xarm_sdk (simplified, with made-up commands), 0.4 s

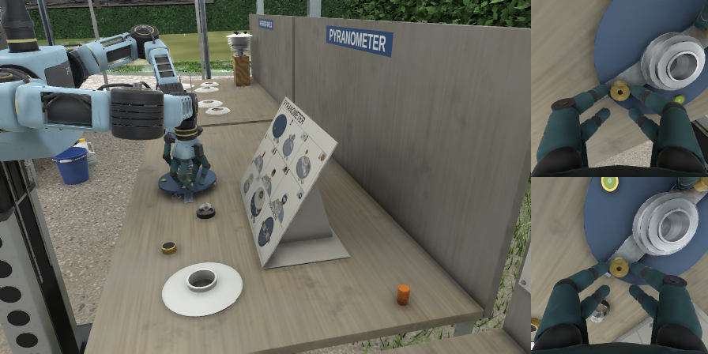R 403 -30 52, -2 2 -100, 74 67 0, 28, tips 18 -22 131, 19 22 131, -19 21 131, -19 -22 131. L 377 123 52, 2 -2 -100, -57 -82 1, 29, tips 19 22 131, 19 -23 131, -19 -21 131, -19 22 131. Base. Camera 436 -1040 498, 16 90 -41, 98 -19 -3
right.set_servo_cartesian([403.4, -29.8, 52.2, 179.9, -1.8, 132.0])
right.set_gripper_position(214)
right.move_thumb(18.2, -22.1, 131.2)
right.move_index(18.6, 22.2, 131.4)
right.move_middle(-18.6, 21.4, 130.6)
right.move_ring(-18.6, -21.8, 130.9)
left.set_servo_cartesian([376.9, 122.7, 51.5, 179.6, -1.6, -35.0])
left.set_gripper_position(220)
left.move_thumb(18.8, 22.4, 130.9)
left.move_index(18.6, -22.6, 131.1)
left.move_middle(-18.6, -21.1, 130.6)
left.move_ring(-18.6, 21.6, 130.7)
base.move(0.0, 0.0, 0.0)

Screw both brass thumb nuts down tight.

right.set_servo_cartesian([404.3, -27.9, 53.0, 180.3, -0.3, 138.5])
right.move_thumb(18.2, -22.3, 131.2)
right.move_index(18.6, 22.3, 131.3)
right.move_middle(-18.6, 21.1, 130.6)
right.move_ring(-18.6, -22.3, 130.6)
left.set_servo_cartesian([374.3, 120.5, 52.3, 179.9, 0.1, -28.0])
left.move_thumb(18.8, 22.6, 130.9)
left.move_index(18.6, -22.8, 131.1)
left.move_middle(-18.6, -21.9, 131.0)
left.move_ring(-18.6, 21.3, 130.3)
base.move(0.0, -0.1, 0.0)
